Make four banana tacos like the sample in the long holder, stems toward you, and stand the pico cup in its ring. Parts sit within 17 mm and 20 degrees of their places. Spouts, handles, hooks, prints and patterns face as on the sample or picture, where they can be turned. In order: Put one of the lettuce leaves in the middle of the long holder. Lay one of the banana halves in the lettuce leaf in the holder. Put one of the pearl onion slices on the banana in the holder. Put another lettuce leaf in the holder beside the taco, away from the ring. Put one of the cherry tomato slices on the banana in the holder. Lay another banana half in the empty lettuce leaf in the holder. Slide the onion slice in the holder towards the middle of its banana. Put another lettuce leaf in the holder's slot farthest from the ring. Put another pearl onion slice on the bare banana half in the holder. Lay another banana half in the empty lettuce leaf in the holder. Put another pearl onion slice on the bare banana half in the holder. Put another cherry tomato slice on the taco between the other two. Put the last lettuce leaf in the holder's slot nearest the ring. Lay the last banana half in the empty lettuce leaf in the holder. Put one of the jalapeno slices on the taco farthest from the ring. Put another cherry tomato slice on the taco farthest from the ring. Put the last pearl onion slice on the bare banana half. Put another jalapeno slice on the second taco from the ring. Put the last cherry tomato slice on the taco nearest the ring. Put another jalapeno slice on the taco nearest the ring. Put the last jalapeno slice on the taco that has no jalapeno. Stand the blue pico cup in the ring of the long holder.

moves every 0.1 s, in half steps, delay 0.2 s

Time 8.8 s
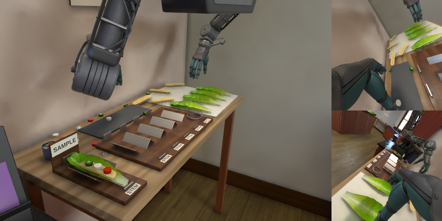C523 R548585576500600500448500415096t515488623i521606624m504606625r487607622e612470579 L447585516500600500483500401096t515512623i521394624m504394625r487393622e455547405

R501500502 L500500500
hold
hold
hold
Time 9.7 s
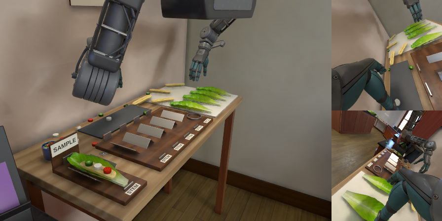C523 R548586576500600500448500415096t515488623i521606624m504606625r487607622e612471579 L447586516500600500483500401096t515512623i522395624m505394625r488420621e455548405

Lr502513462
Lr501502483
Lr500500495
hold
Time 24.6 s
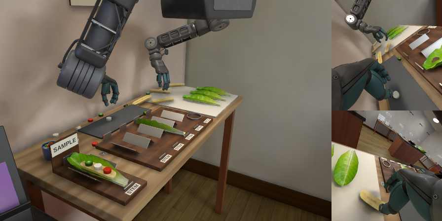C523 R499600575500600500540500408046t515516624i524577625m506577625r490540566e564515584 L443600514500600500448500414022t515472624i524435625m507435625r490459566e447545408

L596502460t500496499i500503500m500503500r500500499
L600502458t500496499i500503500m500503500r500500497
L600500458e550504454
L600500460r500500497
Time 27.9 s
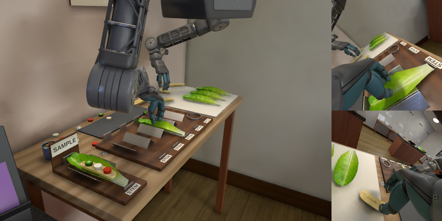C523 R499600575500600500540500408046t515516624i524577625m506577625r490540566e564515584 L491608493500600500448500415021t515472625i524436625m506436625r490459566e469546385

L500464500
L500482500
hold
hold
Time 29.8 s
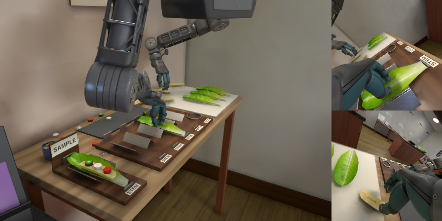C523 R499600575500600500540500408046t515516624i524577625m506577625r490540566e564515584 L493614490500600500448500414015t515467624i523437625m506436624r490459566e470545384

L505502506t499507501i501497501m501499501
L503496503m500498501
L500484500i501496501
L499470498t500503501i500498500
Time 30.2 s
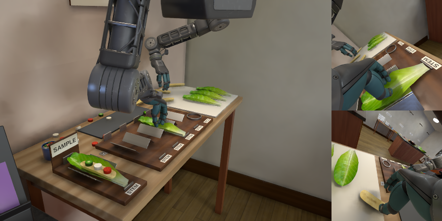C523 R499600575500600500540500408046t515516624i524577625m506577625r490540566e564515584 L494614491500600500448500415020t515472624i524436626m507436625r490459566e470546385

L497452499t500499500i500500499
L499442498t501497500e503496492
L498448501i500501500
L500464500
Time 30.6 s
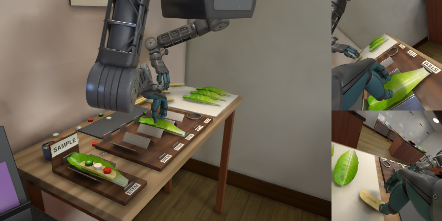C523 R499600575500600500540500408046t515516624i524577625m506577625r490540566e564515584 L494605491500600500448500414023t515473625i524435625m506435626r490459566e470545383

L500482500
hold
L500500500
hold
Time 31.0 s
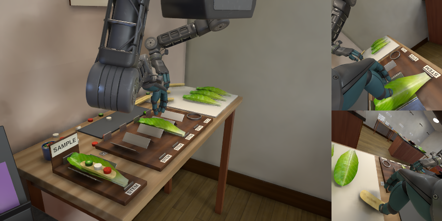C523 R499600575500600500540500408046t515516624i524577625m506577625r490540566e564515584 L494600491500600500448500415021t515471625i524435626m506435626r490459566e470545383

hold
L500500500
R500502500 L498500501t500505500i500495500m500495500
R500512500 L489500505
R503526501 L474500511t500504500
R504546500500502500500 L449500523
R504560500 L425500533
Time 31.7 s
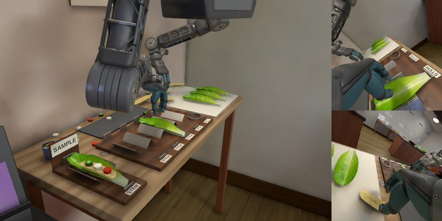C523 R499602575500600500540500408046t515516624i524577625m506577625r490540566e564516583 L492600492500600500448500415029t515475625i524431626m507431626r490459566e469545384

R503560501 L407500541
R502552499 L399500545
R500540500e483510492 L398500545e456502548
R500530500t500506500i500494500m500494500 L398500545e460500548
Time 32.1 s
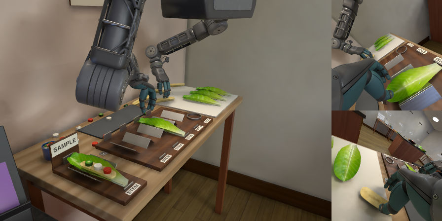C523 R500613575500600500539500408046t515516624i524577625m506577625r490540566e560521580 L476600499500600500448500415030t515476625i524430626m507430626r490459566e459546392

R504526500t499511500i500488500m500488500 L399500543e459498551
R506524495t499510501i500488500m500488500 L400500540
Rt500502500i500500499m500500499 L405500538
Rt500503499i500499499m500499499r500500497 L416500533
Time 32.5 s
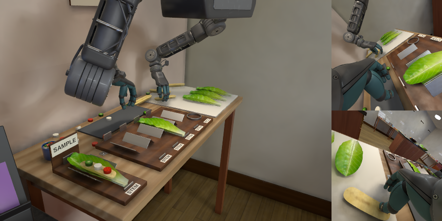C523 R499616576499600502539502408032t516523624i524569625m506570625r490540566e559521580 L455600509500600500448500415030t515476625i524430626m507430626r490459566e450545402

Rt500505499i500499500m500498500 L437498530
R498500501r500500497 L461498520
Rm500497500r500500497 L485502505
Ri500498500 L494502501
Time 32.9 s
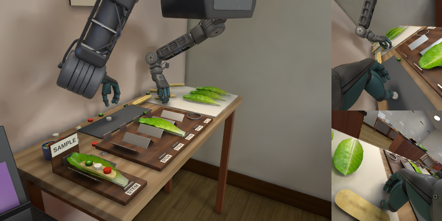C523 R500618575500600500539500408021t515530623i524566625m506566625r490540563e558522579 L440600516501600500448500415030t515476625i524430626m507430626r490459566e445544410

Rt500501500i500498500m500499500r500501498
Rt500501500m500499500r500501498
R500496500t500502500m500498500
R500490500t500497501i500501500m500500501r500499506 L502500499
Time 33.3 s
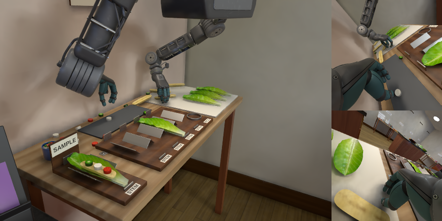C523 R500618575500600500539500408017t515532623i524564625m506564625r490541560e558522579 L438600516500600500448500414030t515476625i524430626m507430626r490459566e445544411

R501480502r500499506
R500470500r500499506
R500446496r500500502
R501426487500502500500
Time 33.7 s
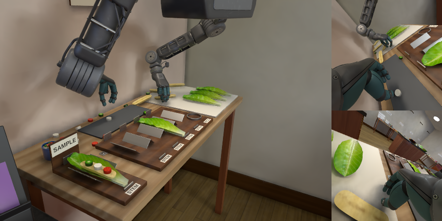C523 R500616575500600500539500408019t515531624i524564625m506564626r490540565e560520580 L438600516500600500448500414030t515476625i524430626m507430626r490459566e445544411

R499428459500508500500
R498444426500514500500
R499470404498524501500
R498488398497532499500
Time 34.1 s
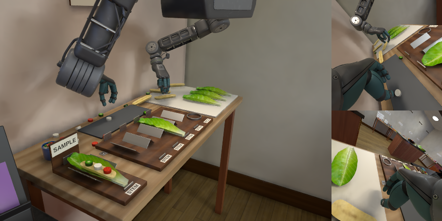C523 R500602569500600501536501407020t515530624i524565625m506564626r490540566e567516583 L438600516500600500448500414030t515476625i524430626m507430626r490459566e445544411

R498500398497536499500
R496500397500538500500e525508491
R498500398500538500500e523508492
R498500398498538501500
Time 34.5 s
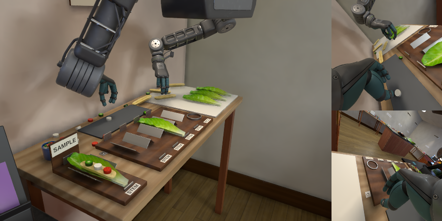C523 R499599548500600500514500401020t515530624i524565625m506564626r490540566e573517582 L438600516500600500448500414030t515476625i524430626m507430626r490459566e445544411

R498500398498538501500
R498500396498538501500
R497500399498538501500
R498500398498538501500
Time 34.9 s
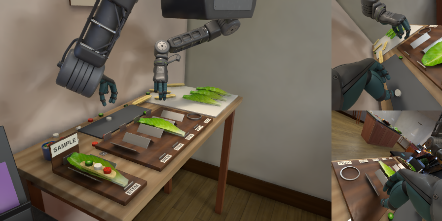C523 R498599527500600501487501401020t515530624i524565625m506564626r490540566e577521579 L438600516500600500448500414030t515476625i524430626m507430626r490459566e445544411

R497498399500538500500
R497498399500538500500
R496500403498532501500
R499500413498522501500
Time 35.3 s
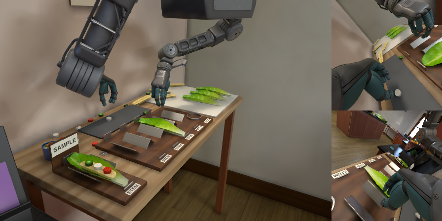C523 R498599506500600501461501408020t515530624i524565625m506564626r490540566e578528572 L438600516500600500448500414030t515476625i524430626m507430626r490459566e445544411

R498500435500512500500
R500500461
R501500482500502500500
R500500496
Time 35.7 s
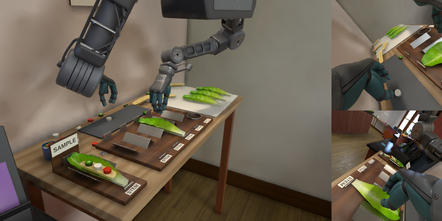C523 R497599490500600500448500414020t515530624i524565625m506564626r490540566e578536564 L438600516500600500448500414030t515476625i524430626m507430626r490459566e445544411

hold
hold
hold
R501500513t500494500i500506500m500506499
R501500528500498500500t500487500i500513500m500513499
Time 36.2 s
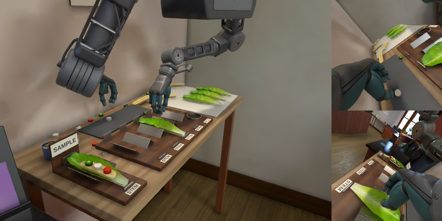C523 R497599489500600500448500415020t515530624i524565625m506564626r490540566e578536563 L438600516500600500448500414030t515476625i524430626m507430626r490459566e445544411

R501500552501494502500m500512500
R502502574501488502500
R505502594501478502500
R504502603502470504500m500501500
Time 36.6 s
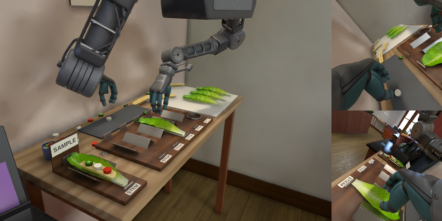C523 R497599496499600500450500413042t515519624i524576625m506576625r490540566e579531569 L438600516500600500448500414030t515476625i524430626m507430626r490459566e445544411

R504502608502466505500t500499500
R506502607502464505500
R506500607502462504500
R504500608502462504500
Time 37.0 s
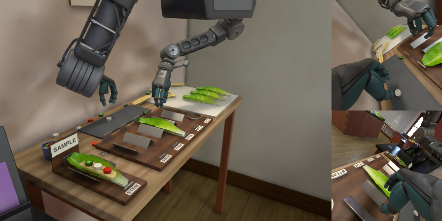C523 R498600517496600501470500405046t515517624i524578625m506577625r490540566e580520578 L438600516500600500448500414030t515476625i524430626m507430626r490459566e445544411

R504500608502464504500
R504502608502464504500
R504502608501464506500
R503502606501464506500
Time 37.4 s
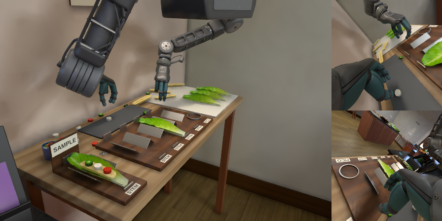C523 R500600540493600500495500400046t515517624i524578625m506577625r490540566e579515582 L438600516500600500448500414030t515476625i524430626m507430626r490459566e445544411

R506500607500464504500
R504500608500462504500
R504502608500464504500
R504502608502466504500
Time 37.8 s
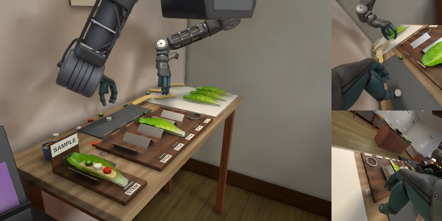C523 R501600562490599497521499402046t515516624i524578625m506577625r490540566e575513584 L438600516500600500448500414030t515476625i524430626m507430626r490459566e445544411

R504502599501474502500
R503500586501482502500
R502500563501490502500
R500500539
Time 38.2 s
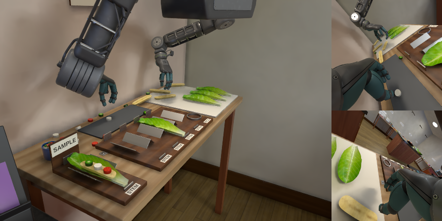C523 R502600583488599494542499409046t515516624i524578625m506577625r490540566e568513585 L438600516500600500448500414030t515476625i524430626m507430626r490459566e445544411

R501502517 L500500500
hold
hold
R500500500
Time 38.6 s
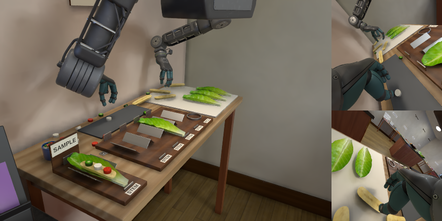C523 R502600590487599494544500410046t515516624i524578625m506577625r490540566e567513585 L438600516500600500448500414030t515476625i524430626m507430626r490459566e445544411

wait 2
R501512502
R502526504500504500500e490504498
R503546503500508500500
R504558505500512500500
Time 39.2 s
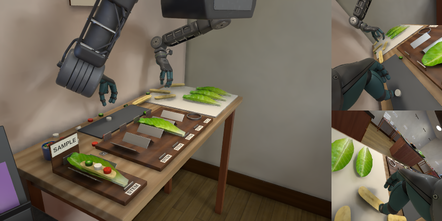C523 R502602590487599494543500410046t515516624i524578625m506577625r490540566e566513585 L438600516500600500448500414030t515476625i524430626m507430626r490459566e445544411

R503560503
R503550501500504500500
R500538500
R500530500t500506500i500495500m500494500
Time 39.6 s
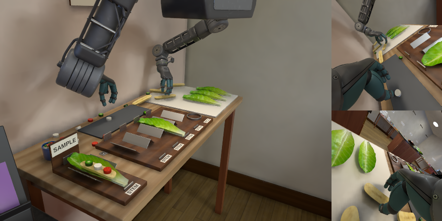C523 R503614591487599494538500408046t515516624i524578625m506577625r490540566e562518582 L438600516500600500448500414030t515476625i524430626m507430626r490459566e445544411

R501518502t500512500i500489500m500488500
R500508500t500512500i500489500m500488500
Rt500501499i499500500m500499499
Rt500503499i500501500m500500499r500501498
